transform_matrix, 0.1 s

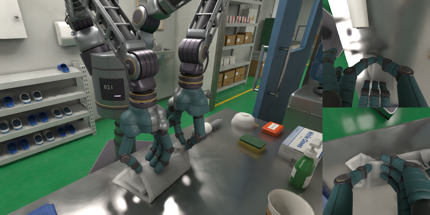R 689 286 39, 0 1 -100, -55 83 1, 29, tips 0 -30 232, 37 27 234, 0 27 234, -37 27 234. L 577 432 63, 0 0 -100, 75 67 0, 1, tips 0 16 231, 37 -141 224, 0 -13 233, -37 -141 224. Camera 1198 377 493, -91 -7 -42, -8 100 1
right matrix: -0.832 -0.554 0.001 0.689 -0.554 0.832 0.007 0.286 -0.005 0.005 -1.000 0.039; gripper: 0.029; thumb: 0.000 -0.030 0.232; index: 0.037 0.027 0.234; middle: 0.000 0.027 0.234; ring: -0.037 0.027 0.234
left matrix: -0.667 0.745 -0.002 0.577 0.745 0.667 -0.001 0.432 0.000 -0.003 -1.000 0.063; gripper: 0.001; thumb: 0.000 0.016 0.231; index: 0.037 -0.141 0.224; middle: 0.000 -0.013 0.233; ring: -0.037 -0.141 0.224

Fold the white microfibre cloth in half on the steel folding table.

right matrix: -0.832 -0.555 0.000 0.690 -0.555 0.832 0.004 0.287 -0.002 0.003 -1.000 0.036; gripper: 0.014; thumb: 0.000 -0.019 0.228; index: 0.037 0.021 0.232; middle: 0.000 0.021 0.232; ring: -0.037 0.022 0.232
left matrix: -0.667 0.745 -0.002 0.577 0.745 0.667 -0.002 0.432 0.000 -0.003 -1.000 0.063; gripper: 0.000; index: 0.037 -0.140 0.224; middle: 0.000 -0.011 0.232; ring: -0.037 -0.141 0.223
